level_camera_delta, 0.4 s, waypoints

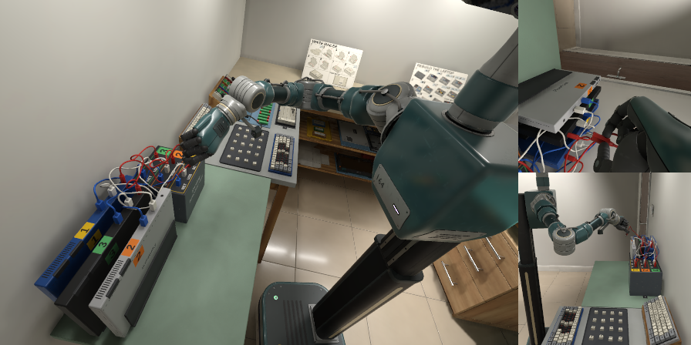R -125 397 457, -80 59 -6, 7 -1 -100, 0, tips 17 35 106, 19 55 108, 7 45 63, -10 43 56, -22 42 51. Base. Camera 716, 11 68 73, 99 -16 0

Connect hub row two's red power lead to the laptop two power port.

R460510470493490519499t501510495i502490495m500500500r500500500l501499501 B500500500
